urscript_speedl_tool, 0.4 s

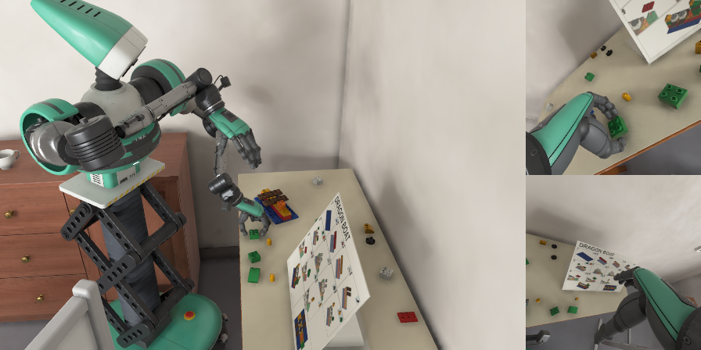R -77 564 1076, -1 100 -1, 87 0 -48, 96, tips 15 -12 123, 21 106 124, 4 106 125, -13 107 122, -28 104 102. L -51 959 1261, 0 100 0, -100 0 -8, 44, tips 15 -17 124, 23 -76 125, 6 -77 125, -10 -40 66, -21 -39 59. Base. Camera 1700, -1 50 87, 100 2 0

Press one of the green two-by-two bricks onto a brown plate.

speedl(in_tool([0.000, 0.000, 0.000, 0.00, 0.00, 0.00]), a=5) # right
rq_move(0) # right
set_thumb([0.000, 0.000, 0.000]) # right
set_index([0.000, 0.000, 0.000]) # right
set_middle([0.000, 0.000, 0.000]) # right
set_ring([0.000, 0.000, 0.000]) # right
set_little([0.000, 0.000, 0.000]) # right
speedl(in_tool([0.002, 0.002, 0.001, 0.00, 0.00, 0.02]), a=5) # left
rq_move(136) # left
set_thumb([0.000, 0.000, 0.000]) # left
set_index([0.000, 0.000, 0.000]) # left
set_middle([0.000, 0.000, 0.000]) # left
set_ring([0.000, 0.000, 0.000]) # left
set_little([0.000, 0.000, 0.000]) # left
set_base([0.000, 0.000, 0.000])
